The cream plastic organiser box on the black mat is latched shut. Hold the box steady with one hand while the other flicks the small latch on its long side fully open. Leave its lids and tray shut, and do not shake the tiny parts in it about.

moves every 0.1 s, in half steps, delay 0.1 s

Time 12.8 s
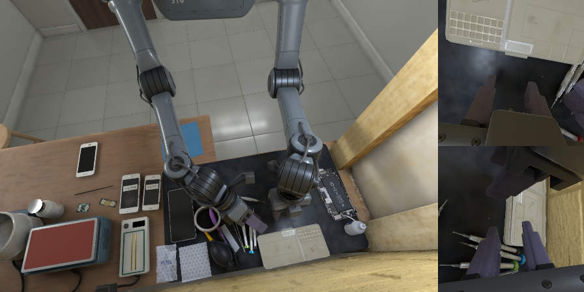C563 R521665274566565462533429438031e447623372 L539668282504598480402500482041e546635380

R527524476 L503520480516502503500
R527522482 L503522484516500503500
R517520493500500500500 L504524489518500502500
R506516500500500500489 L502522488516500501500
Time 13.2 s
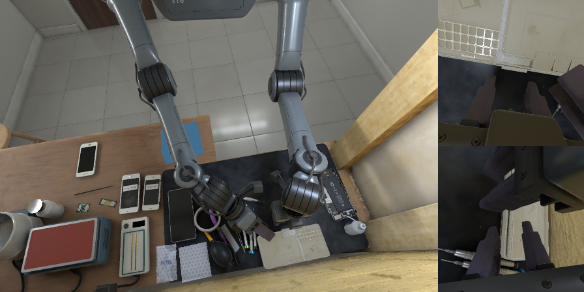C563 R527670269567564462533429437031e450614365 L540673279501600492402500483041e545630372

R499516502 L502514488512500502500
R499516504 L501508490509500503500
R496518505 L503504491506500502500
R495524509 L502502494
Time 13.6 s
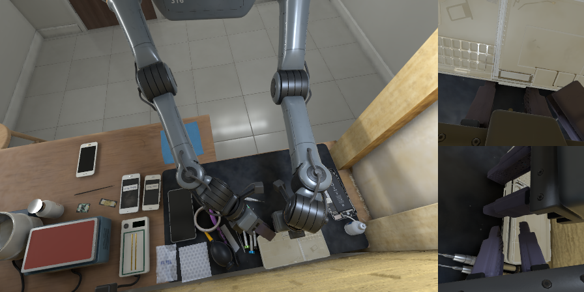C563 R528672269568563461532428439024e451612365 L540676276499600502402500483041e546623364

L501502498502500501500
hold
R495524509 L500500500
L500500500500500500480
L501500498
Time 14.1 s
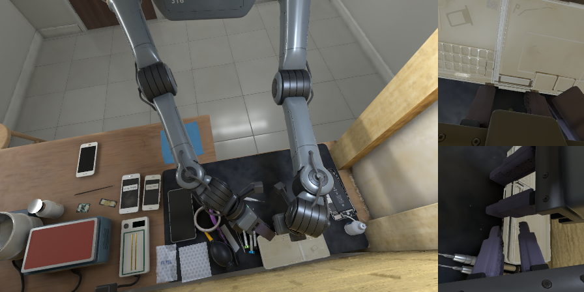C563 R528672269568562461532427439023e451613365 L540677275499600504402500483041e546621362

hold
hold
hold
hold
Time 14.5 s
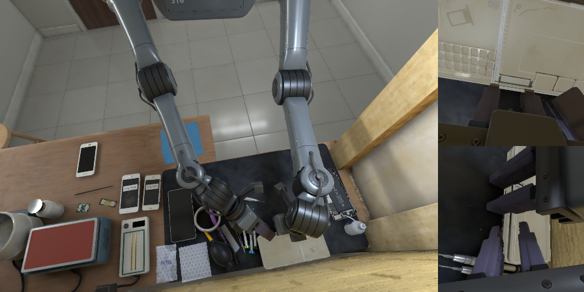C563 R528672269568562461531427439023e451613365 L541677275499600504402500482030e546621362

L498500499498500499490
L498500499498500499490
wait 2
L499498502514500503500
L499496504526500505500
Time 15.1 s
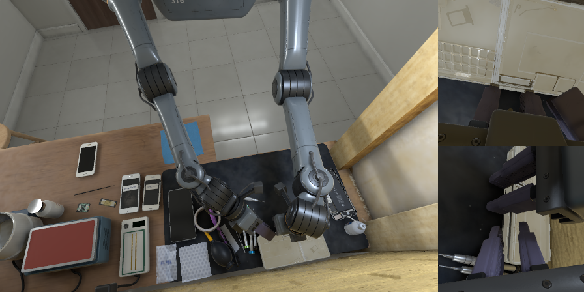C563 R528672269568562461531427440023e451613365 L541677275499600506402500482029e546621362

L499496504528502505500
L499496504522500503500
L497498501512500502500
hold
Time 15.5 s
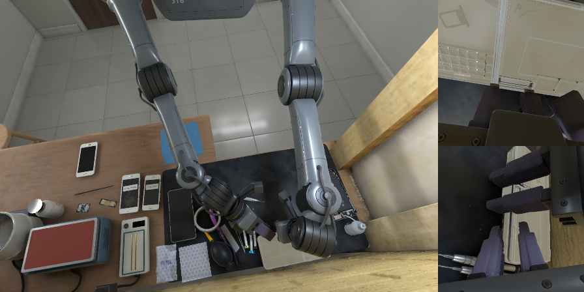C563 R528672268568562461531427439023e451613365 L540676276496597524402500483029e547608352

hold
hold
L498500499498500499509
hold
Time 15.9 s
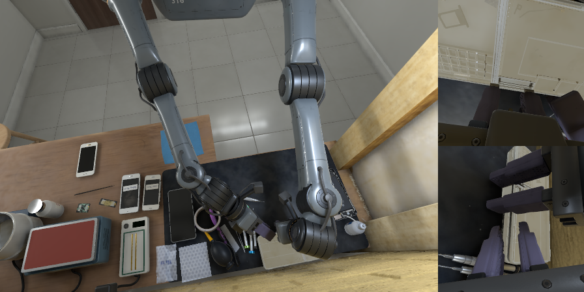C563 R528672268568562461531427439023e451613365 L540676276496597525402500483029e547606350

L498500499500500500500
hold
hold
L498500499500500500509
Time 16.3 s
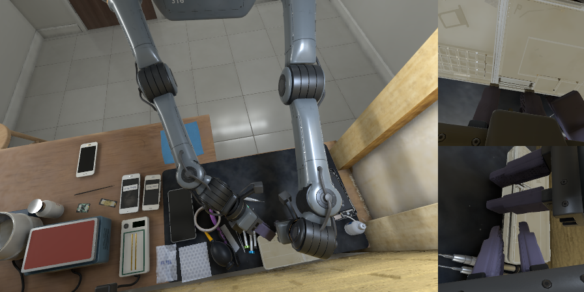C563 R528672268568562461531427439023e451613365 L540676276496597525402500483030e547606351

hold
L498500499500500500509
hold
hold
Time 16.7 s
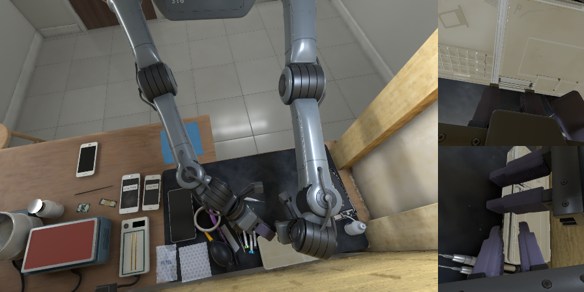C563 R528672268568562461531427439023e451613365 L540676276496597525402500483030e547605350

L498500499494500500500
L497498501490498499500
L496496505486498497509
L496492511484500497509
